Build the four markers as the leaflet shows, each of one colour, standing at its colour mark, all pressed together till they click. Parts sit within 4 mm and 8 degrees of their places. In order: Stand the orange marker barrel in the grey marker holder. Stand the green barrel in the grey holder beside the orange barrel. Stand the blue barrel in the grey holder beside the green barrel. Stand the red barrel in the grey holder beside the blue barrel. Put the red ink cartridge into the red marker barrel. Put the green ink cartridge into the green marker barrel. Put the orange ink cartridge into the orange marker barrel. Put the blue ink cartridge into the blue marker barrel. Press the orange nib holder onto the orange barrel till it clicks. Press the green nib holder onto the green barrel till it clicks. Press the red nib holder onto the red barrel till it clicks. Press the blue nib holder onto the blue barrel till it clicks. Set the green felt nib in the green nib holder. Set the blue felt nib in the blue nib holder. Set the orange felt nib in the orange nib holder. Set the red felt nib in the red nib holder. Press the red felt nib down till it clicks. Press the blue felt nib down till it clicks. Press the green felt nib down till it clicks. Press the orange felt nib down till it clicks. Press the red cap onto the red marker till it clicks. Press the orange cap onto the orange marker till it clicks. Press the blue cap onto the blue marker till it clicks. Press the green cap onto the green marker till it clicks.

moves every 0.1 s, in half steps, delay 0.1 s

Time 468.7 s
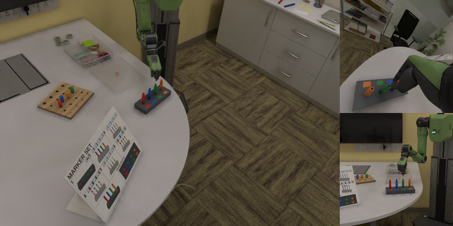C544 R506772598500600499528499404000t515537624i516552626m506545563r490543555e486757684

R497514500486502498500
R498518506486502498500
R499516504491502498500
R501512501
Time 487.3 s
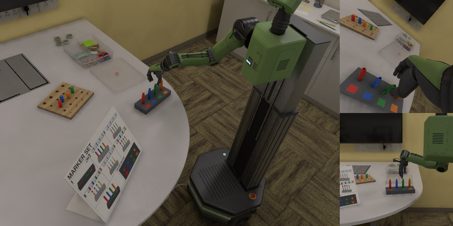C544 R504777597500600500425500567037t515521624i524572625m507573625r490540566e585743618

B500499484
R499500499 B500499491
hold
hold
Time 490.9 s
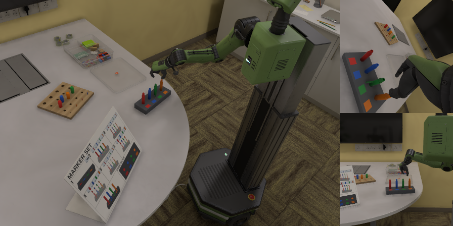C544 R508772603500595532401496512022t515520625i515570625m506543574r490540566e592742625

Rt500511500i500495500
Rt500502499i500497499
Rt500501500i500498500
Rt500501500 B496500506
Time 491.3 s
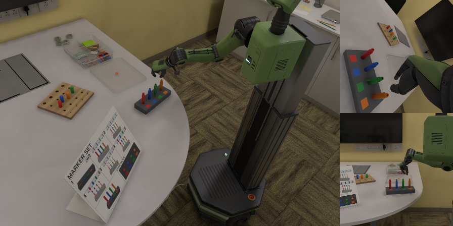C544 R508771603500594534401496509007t515531624i516562625m506543574r490540566e592741626

Rt500507499i500495499m500500498r500500499 B488500519
Rt500503500i500499500m500501500r500500501 B478499534
Rt500503499i501496499m500500499r500500499 B470499546
R504496498t500499501i500502501m500500501r500500501 B464498555
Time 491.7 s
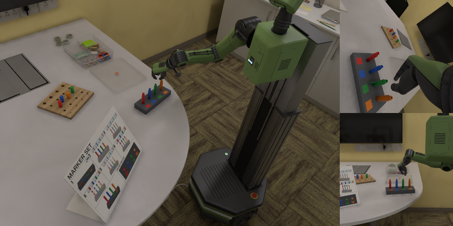C544 R509772596498594534400497503002t515534624i516558625m506544573r490540566e592742624

B460498563
B458498566
B459498565
R500500500 B462498562
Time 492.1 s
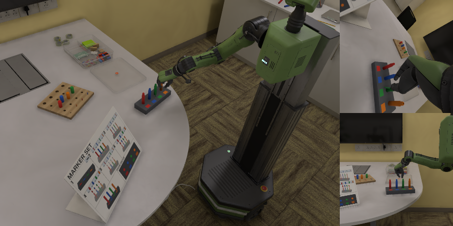C544 R517771577491594533401496484004t515533625i516560626m506544574r490540566e593742621

B468499553
B476499540
R497502500 B485500525
B494500511
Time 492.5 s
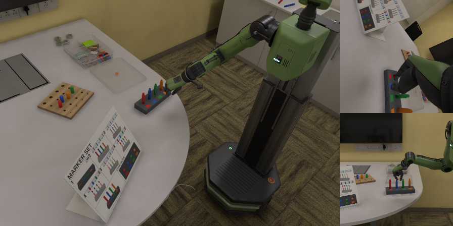C544 R527771563486594531405496469004t515533625i516560626m506544574r490540567e594742618

R499502501500500500500 B500500510
B501500520
R500500497 B501500534
B500500545
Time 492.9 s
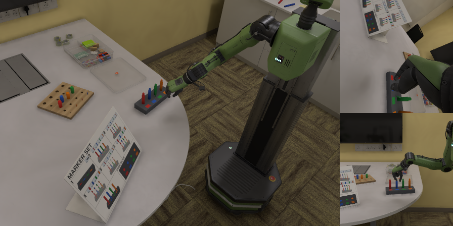C544 R528772559485594530406496465004t515533625i516560626m506544574r490540567e594741617

R500500497 B500500554
R500500497 B500500561
B500500568
B500500573
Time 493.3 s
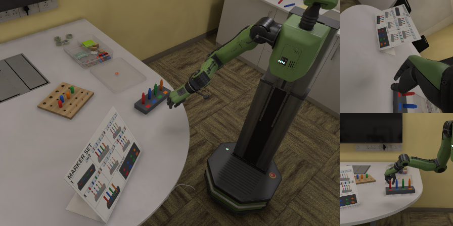C544 R530771536480594528413496451004t515533625i516560626m506544574r490540567e586742603

B500500576
B500500577
B501500576
B501500573
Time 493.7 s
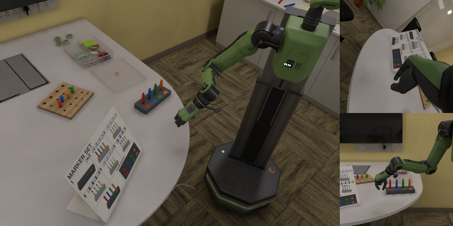C544 R540771504475594522426496432004t515533625i516560626m506544574r490540567e580742582

B500500568
B500500561
B500500552
B500500543
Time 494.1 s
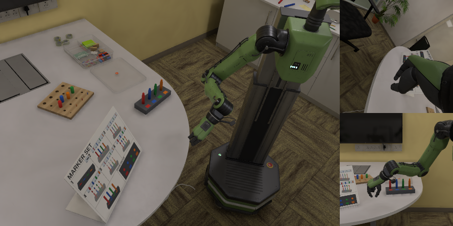C544 R555771478471594517442496419004t515533625i516560626m506544574r490540567e578742563

B500500532
R499500501 B500500519
B501500507
R500500503 B502500498
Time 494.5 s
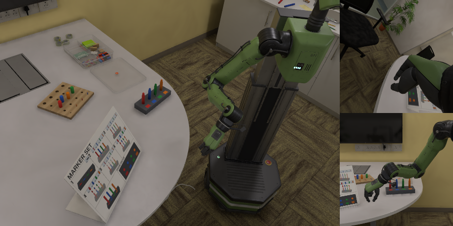C544 R564771467469594514451496413004t515533625i516560626m506544574r490540567e578742553

B504500491
B507500485
B511499480
R499500499 B514499474
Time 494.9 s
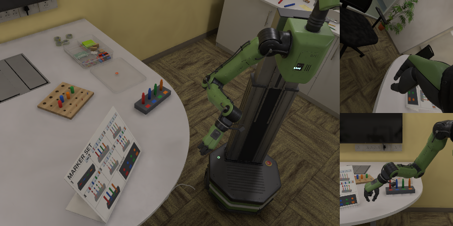C544 R562771468469594514449496414004t515533625i516560626m506544574r490540567e578741554

B516499470
B519499465
B522499459
R500500500 B525499454
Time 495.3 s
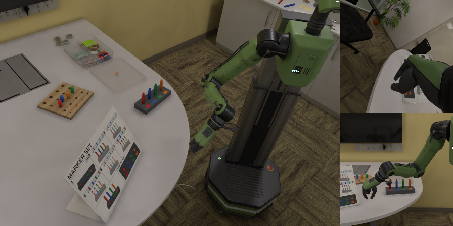C544 R553771472471594517441496419004t515533625i516560626m506544574r490540567e576741556

R500502500 B527499450
B529498445
R499500501 B531498440
B533498437
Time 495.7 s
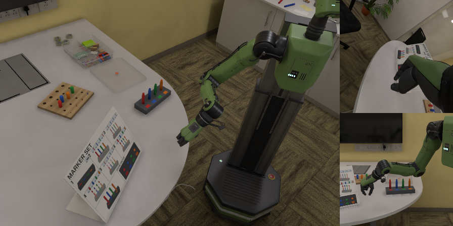C544 R538772480474594522429496430004t515533625i516560626m506544574r490540567e574741560

B535498433
B537497429
B539497425
B540497424
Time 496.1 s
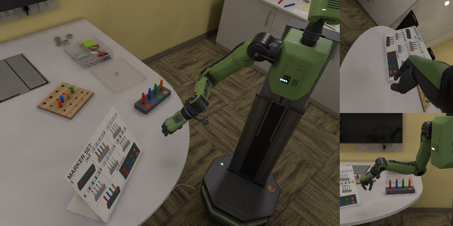C544 R521771495479594527416496446004t515533625i516560626m506544574r490540567e573741565

B541497422
B542496419
B543496417
R500500503 B543496418
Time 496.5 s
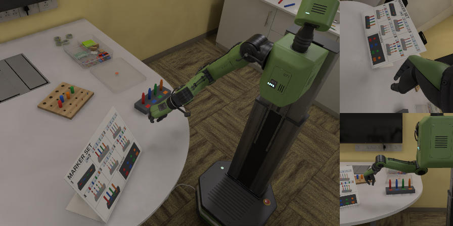C544 R505772516486594531405496468004t515533625i516560626m506544574r490540567e572741571

B543496418
B544496417
B544496417
B543496418
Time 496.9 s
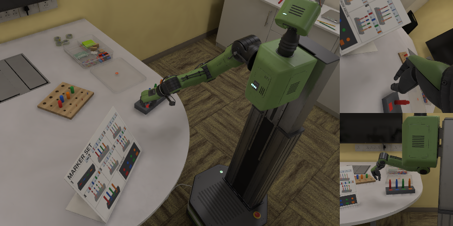C544 R494772541494594534400496493004t515533625i516560626m506544574r490540567e574741578

B542496419
B542496421
B541496423
B539496426
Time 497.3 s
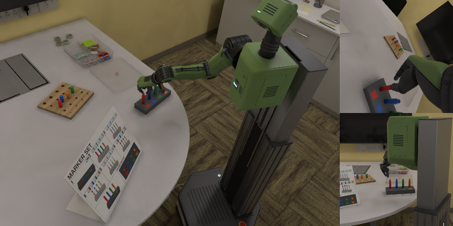C544 R491772569503594534402496519004t515533625i516560626m506544574r490540567e577741584

B538497429
B537497433
B535497436
B533497440
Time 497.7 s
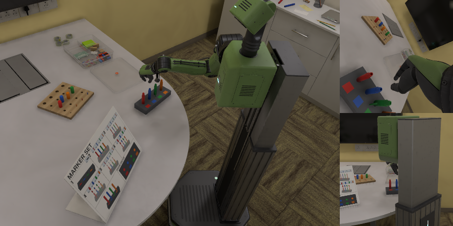C544 R494772594511594532409496541004t515533625i516560626m506544574r490540567e581741588

R500498500 B531497445
B528498449
B526498455
B524498460
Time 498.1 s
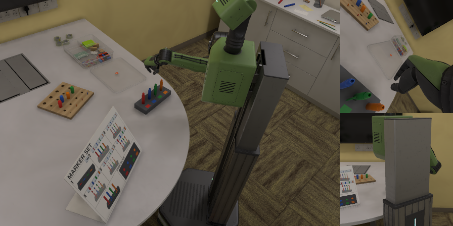C544 R500772613517594530419496558004t515533625i516560626m506544574r490540567e585741591

R500500500 B521499465
B518499470
R500498500 B516499473
B513499478
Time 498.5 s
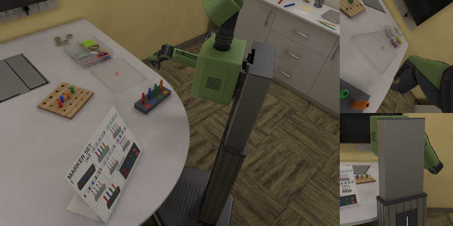C544 R506772625520594527427496568004t515533625i516560626m506544574r490540567e587741593

B509499483
R499498499 B507499487
B504499492
hold
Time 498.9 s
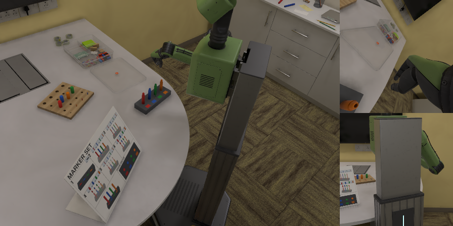C544 R509771631522594526431496572004t515533625i516560626m506544574r490540567e588741593

hold
hold
hold
hold
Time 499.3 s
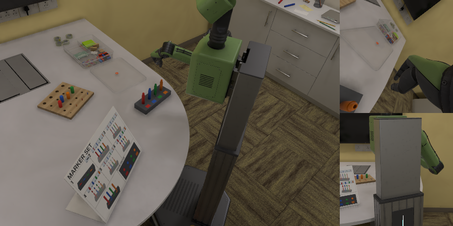C544 R509771631522594526431496572004t515533625i516560626m506544574r490540567e588741593

hold
hold
hold
hold
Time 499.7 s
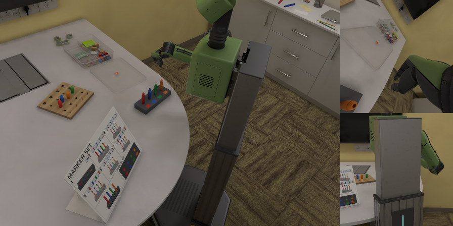C544 R509771631522594526431496572004t515533625i516560626m506544574r490540567e588741593

R499488486500498500500 B500500500
R501476469501492499500
R502480446503476497500
R501490429504462498500
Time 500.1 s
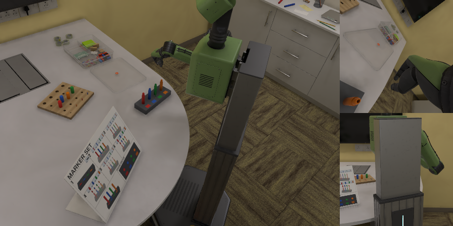C544 R509768627521594528427496568004t515533625i516560626m506544574r490540567e589742593

R502500432507454498500
R504506442511450496500
R503510449515448498500
R501512453516448500500
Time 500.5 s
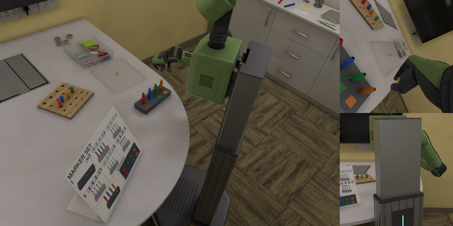C544 R510768614511591540408494538004t515533625i516560626m506544574r490540567e597743587

R502512456517450502500
R503514457517450502500
R505518459519450503500
R507520458520452504500
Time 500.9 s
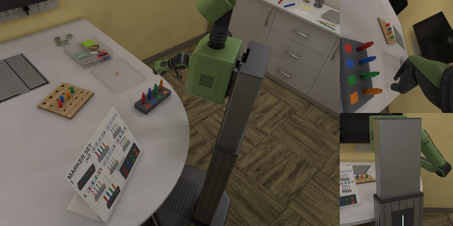C544 R509770605492584553400491500004t515533625i516560626m506544574r490540567e609739583

R507526456522452509500
R507532453525454511500
R507548444529462512500
R506564442531474517500
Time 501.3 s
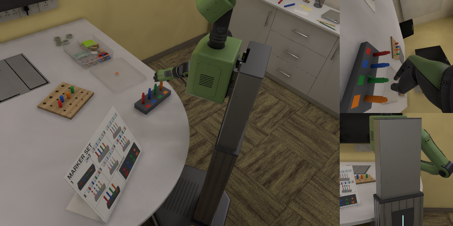C544 R510776595467572561408489463004t515533625i516560626m506544574r490540567e619736575

R506568451525488514500
R505564470516498509500
R502550489507502504500
R500534500
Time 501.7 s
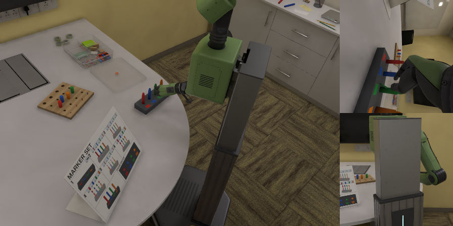C544 R510790586457558569412487455004t515533625i516560626m506544574r490540567e620742549

R500516503
R501506501
hold
hold
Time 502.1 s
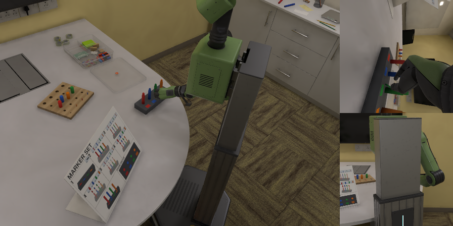C544 R510793587457558569411488455004t515533625i516560626m506544574r490540567e618743547

R500500500
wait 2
R495512509
R487524518499502499500
R486522519
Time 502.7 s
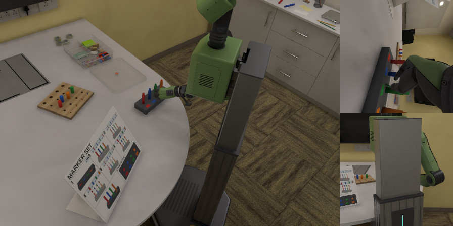C544 R510794587457558569411488455004t515533625i516560626m506544574r490540567e618744548

R491516516
R494510513500500500500
R494508510
R493506507
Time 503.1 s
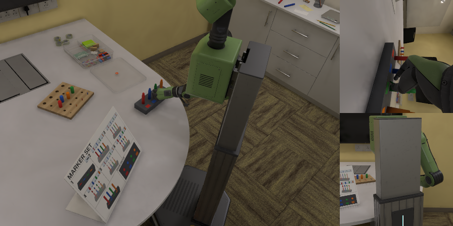C544 R508798591458559569411488457004t515533625i516560626m506544574r490540567e614746550

R495504506500500500500
R497504503
R499502501
hold
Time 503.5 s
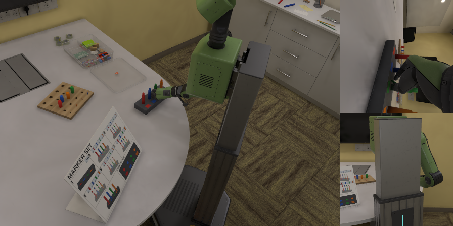C544 R507800592458558570411488457004t515533625i516560626m506544574r490540567e613747551

hold
hold
R499500499t499507500i500494500
hold
Rt500507500i501493500
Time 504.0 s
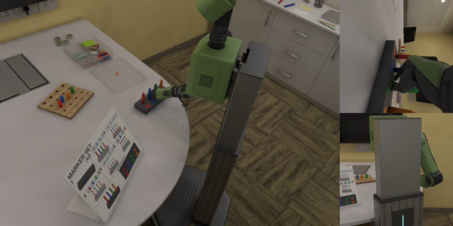C544 R506800592459558570411488457000t515536625i516558626m506544574r490540567e613747551

Rt501503499i501496499
R499500501500500500500t501507497i501492497m500500499r500500498
Rt501510496i501490496m500500497r500500497
Rt501508498i501494498r500500497
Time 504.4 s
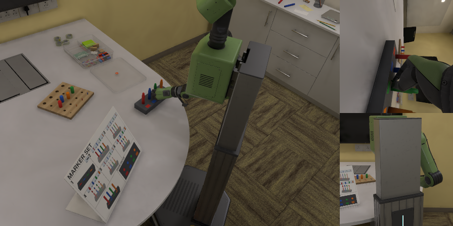C544 R506800593459558570410488457000t515538625i516554626m506544574r490540566e613747551

Rm500500497r500500497
R500500497t501505499i501496499m500500497r500500497
R501498496m500500497
R504494496r500501498
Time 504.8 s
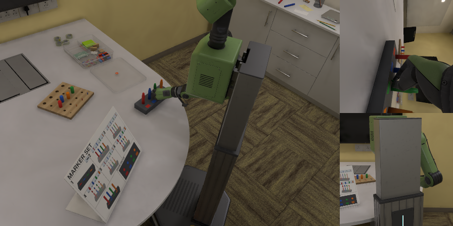C544 R506800592459558570410488457000t515539625i516555626m506544570r490540562e613747551

R507490493t500505498
R508486488500498500500
R509480484
R510474482
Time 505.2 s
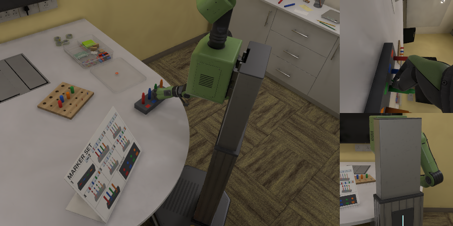C544 R508797590458558569411488456000t515539624i517555626m506544568r490541560e614746550

R512472481500498500500
R509476484
R506486490
R501494496
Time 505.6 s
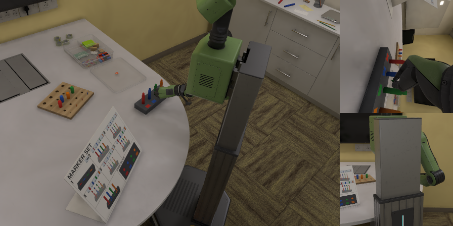C544 R510792586457559569411488455000t515539624i517555626m506544568r490541560e618743547

hold
R500498500
hold
hold
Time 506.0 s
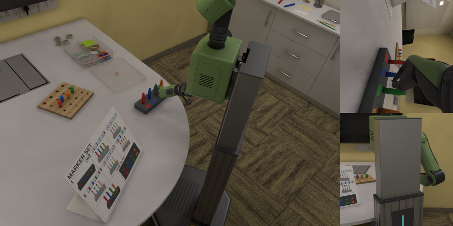C544 R510791586457559569411488455000t515539624i517555626m506544568r490541560e619743547

hold
hold
hold
Rt501504499i500494498
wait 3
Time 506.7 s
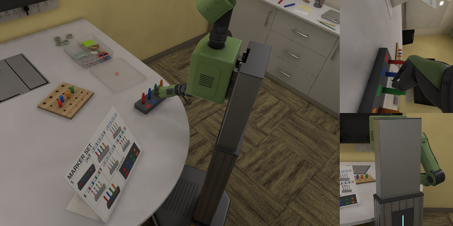C544 R510791586457559569411488455000t515539625i516555626m506544568r490541560e619743547

hold
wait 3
R506486508500496500500
R514470520500490500500
R526466539500480500500
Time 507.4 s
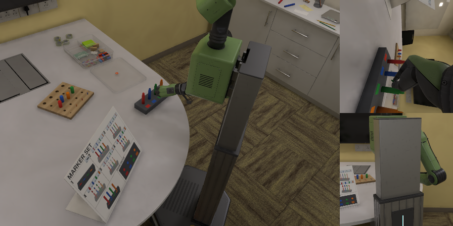C544 R511789587456559568412488453000t515539625i516555626m506544568r490541560e620742549

R533470550497470500500
R530474551490462502500
R525482544482462503500
R522488541472464499500t501507498i501493497m500500499
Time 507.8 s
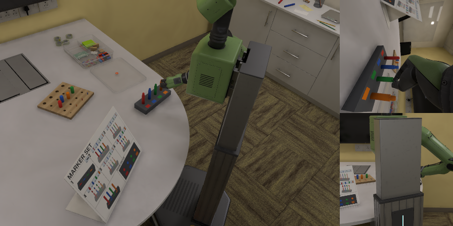C544 R517783597441561552426484435000t515539625i516555626m506544568r490541560e627725581

R521488540464470495500t501508498i501492497m500500498r500501499
R520488541457480494500t501509497i501492497m500500497r500501498
R518488540453492490500i501491497r500501498
R518490537451500486500m500501497r500501497
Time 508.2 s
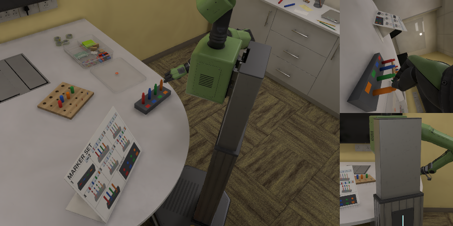C544 R521781605436574520439466429000t515539625i516554626m506544566r490542559e620705607

R516490533451508486500t501507498i501492497
R513492530451514486500t501508498i501491497
R513494528454518486500i501492497
R513496528455520484500t501505498i501495498m500500501r500499501
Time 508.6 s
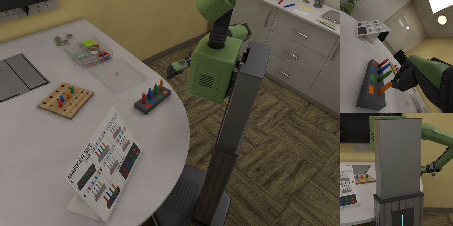C544 R525779611445583494430450450000t515539625i516554626m506545564r490543556e615699613

R513496528454520486500m500499502r500499502
R512496526455522487500i501495499m500499503r500499503
R513498525455522487500t501505499
R513498525455524487500
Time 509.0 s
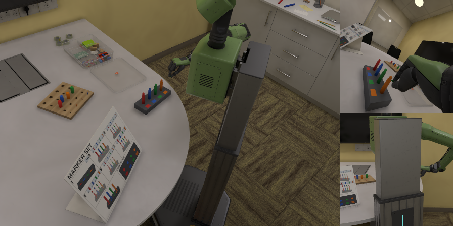C544 R528778616451583473418446480000t515539624i516555626m506544566r490542559e614700613

R513498525455524487500
R513498525455524490500
R514500523455524490500
R514500523455524490500
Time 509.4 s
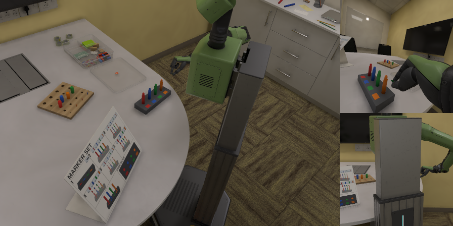C544 R531777621452575454413452513000t515539625i516554626m506544567r490542559e615703612

R513500525455524490500
R516500525454524491500
R517502526456524493500
R516502527456524493500
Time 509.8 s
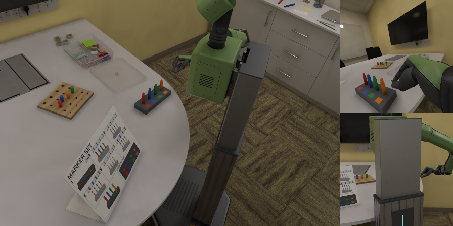C544 R534777626447559440415468543000t515539625i516554626m506544567r490542559e615707610

R517500526453524493500
R519500530454522494500
R522502533454522494500
R525502535454524494500
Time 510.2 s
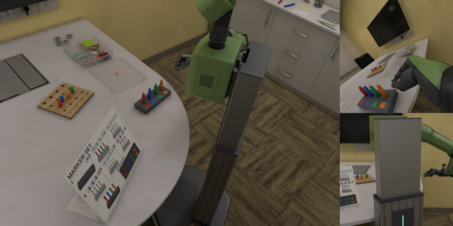C544 R538776632438540432424491564000t515539625i516554626m506544567r490542559e615711607

R530500545456524496500
R534498549466522499500
R531498546482516500500
R523498534494510500500
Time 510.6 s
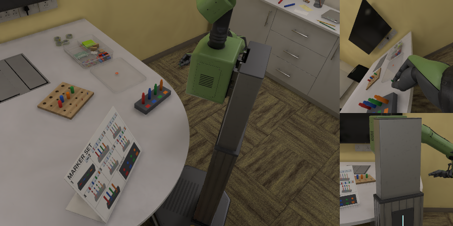C544 R545775642428522434435513575000t515539625i516554626m506544567r490542559e614715606

R511498518
R502500504500502500500
hold
hold
B500500503
